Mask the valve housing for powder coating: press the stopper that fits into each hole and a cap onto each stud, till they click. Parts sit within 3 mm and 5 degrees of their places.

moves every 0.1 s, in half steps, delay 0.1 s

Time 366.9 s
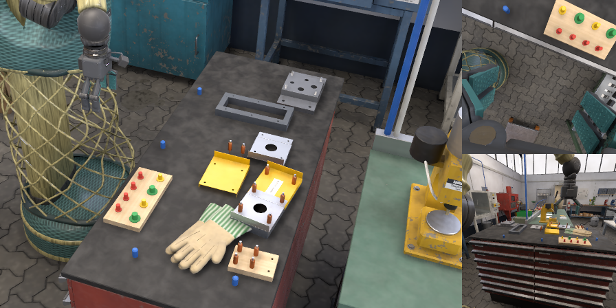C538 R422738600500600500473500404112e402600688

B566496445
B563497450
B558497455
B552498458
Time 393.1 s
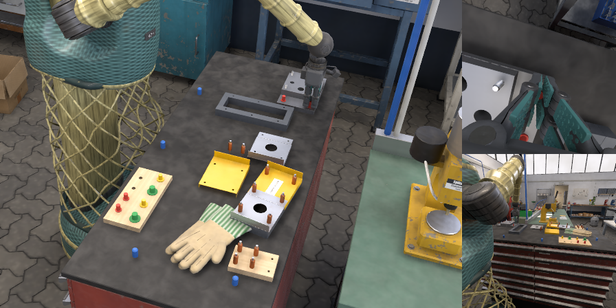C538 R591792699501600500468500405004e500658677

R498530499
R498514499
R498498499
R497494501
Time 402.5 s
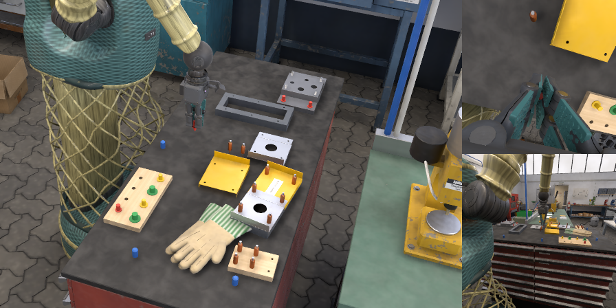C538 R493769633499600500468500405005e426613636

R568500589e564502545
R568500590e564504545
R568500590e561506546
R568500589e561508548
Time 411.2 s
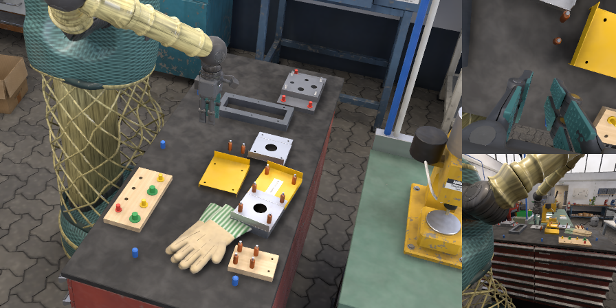C538 R499770637501600501469501405030e409649591

R436500412e395534471
R436500412e395540476
R437500410e396544479
R436500412e398548484
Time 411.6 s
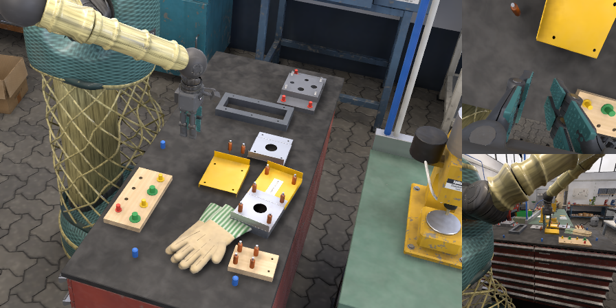C538 R485770618501600501469501405030e385657584

R436500412e397552488
R437500410e400558492
R438498408e403562496
R437498410e408568499
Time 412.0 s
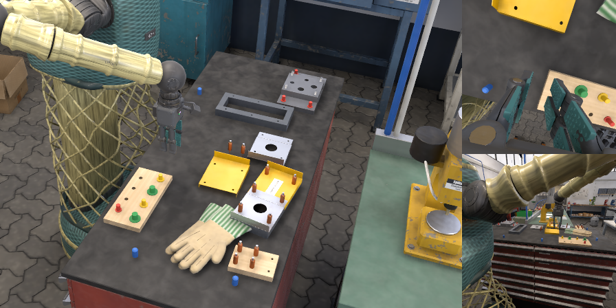C538 R471771598501600501469501405030e361670581

R437500410e413576501
R437500410e417584503
R445498421498500504500e433584503
R460498443e455588499
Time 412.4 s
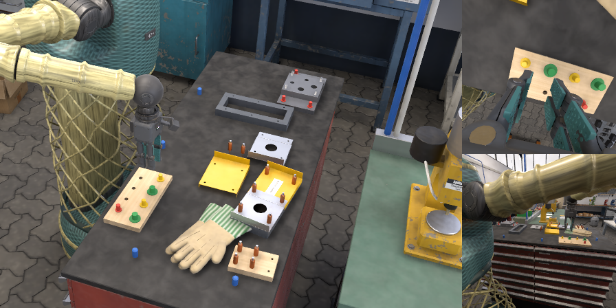C538 R456770577501600501469501405030e337693581

R472500458e466608496
R477498463e472620497
R474498464
R463506451e480604508
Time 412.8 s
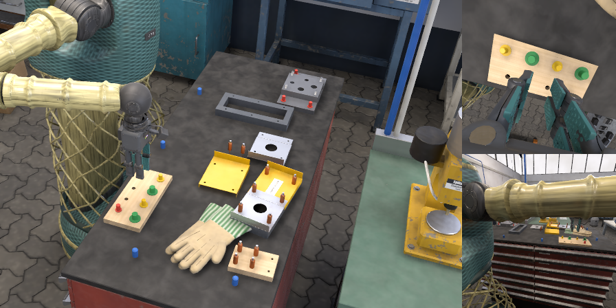C538 R451771569501600500469501405030e331718581

R453516434499500502500e474602515
R450534433e474572518
R461550445499502502500e478536516
R478544468e486508509
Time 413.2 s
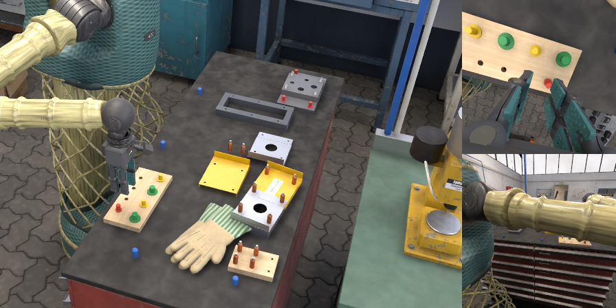C538 R441778556501600501469501405030e325735584

R492520489
hold
hold
hold
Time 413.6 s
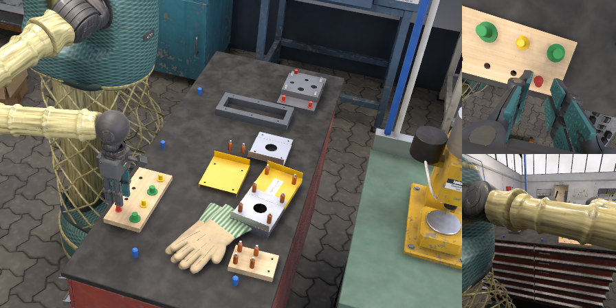C538 R440781553500600501468501405030e324734585

hold
hold
R503498506
R505498507
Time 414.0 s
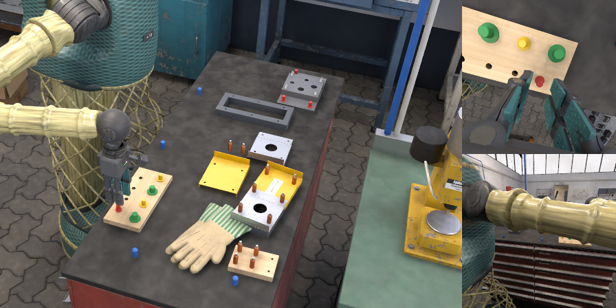C538 R440780554500600500468500405030e325733584

R504500505
hold
hold
hold
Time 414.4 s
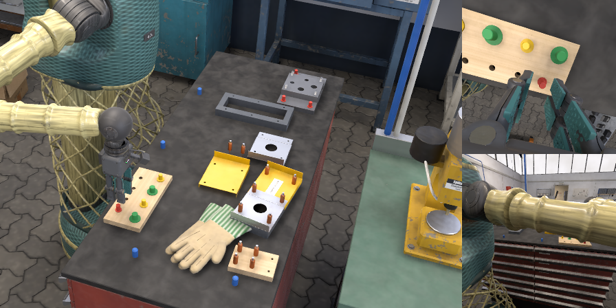C538 R441780555500600500468500405030e325733584

R497516496
R496526495e496496503
R496522495
hold
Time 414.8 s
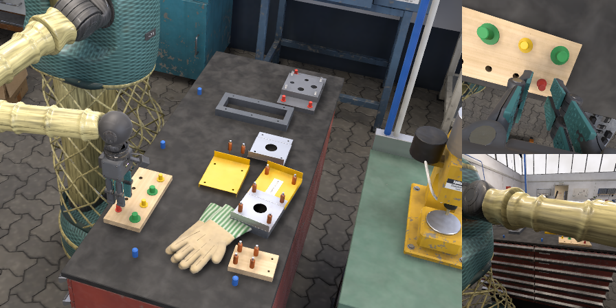C538 R440783555500600500468500405030e324733585

hold
hold
hold
hold
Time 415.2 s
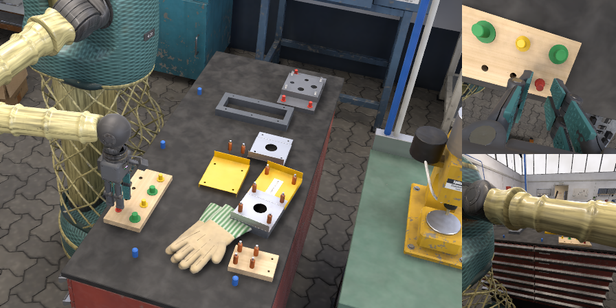C538 R440784554500600500468500405030e324733585

R503512504
R501528503
R499534502
R499532502
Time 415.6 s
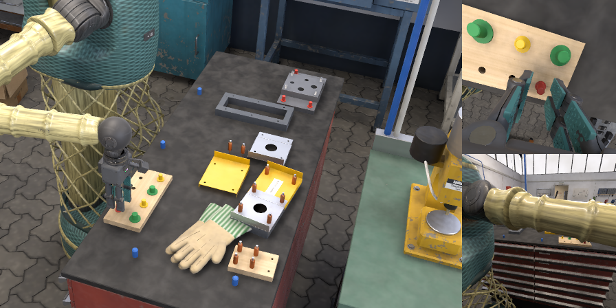C538 R440789554500600500468500405030e324732585

R500520500
hold
hold
hold
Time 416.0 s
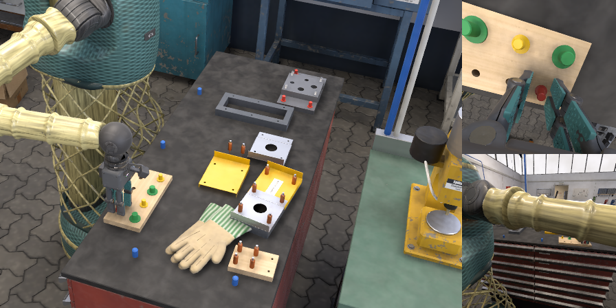C538 R440791555500600500468500405030e324733585

hold
hold
R496502498
R497500496
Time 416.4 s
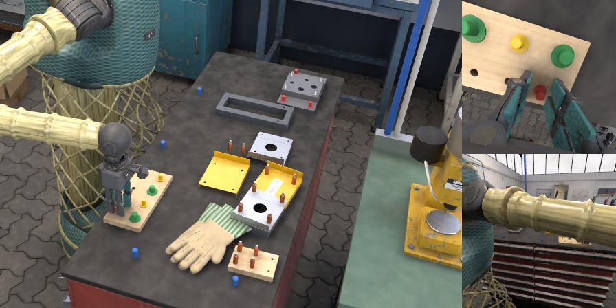C538 R440791554500600500468500405030e324733585

R498500499
R500498500
R501498503
hold
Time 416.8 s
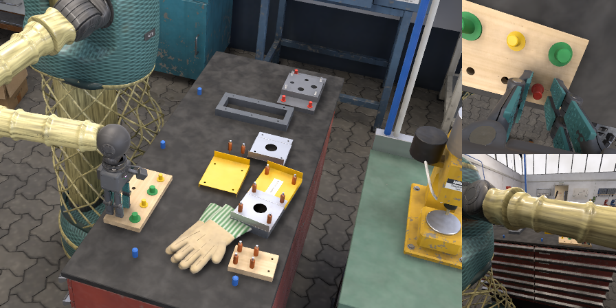C538 R439792553500600500468500405030e323734585

R501498503500500500470
hold
hold
hold
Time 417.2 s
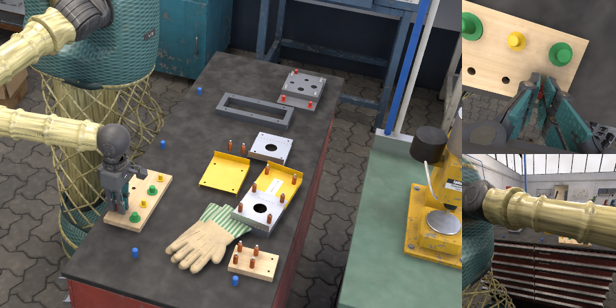C538 R440791553500600500468500405006e323734585

hold
R501478503
R501448503
R514428516
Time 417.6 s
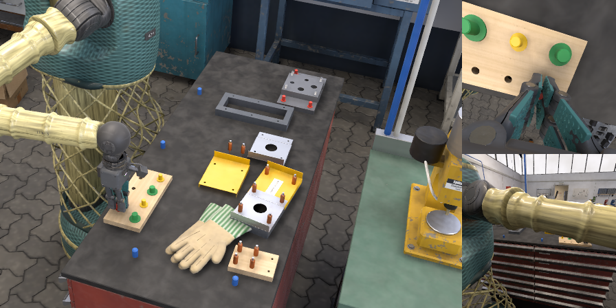C538 R440786554500600500468500405005e323734585

R534422538
R554434560
R568456577
R574476587
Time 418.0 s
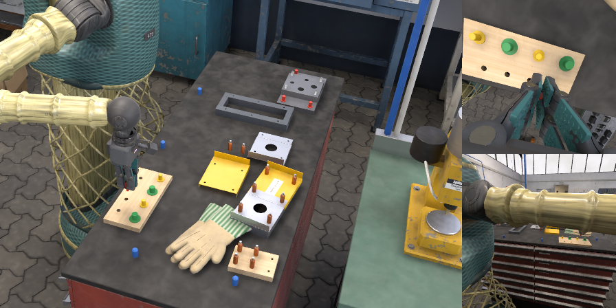C538 R447774562500600500468500405005e328725582

R576488591
R576494591
R576496591
R576498588
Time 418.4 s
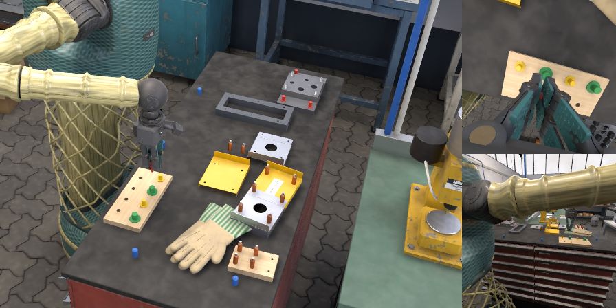C538 R465772583499600500468500405005e348696577

R575500585501500498500e588430492
R574502582e593438495
R571502579e602442500
R571502579e605442504
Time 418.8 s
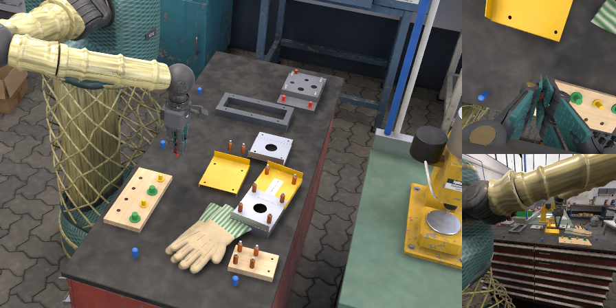C538 R481772602499600500468499405005e369680576

R575500585e611448509
R577498589e611452514
R576500588e612458519
R575500585e612462523
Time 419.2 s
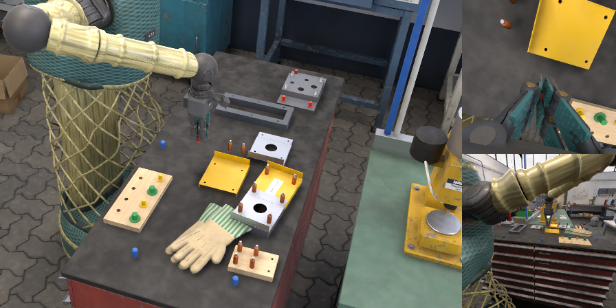C538 R497772621499600500468500405005e394669579

R574500582501500498500e612468528
R576500583e610472531
R577498586e608476535
R577498586499500497500e608480539
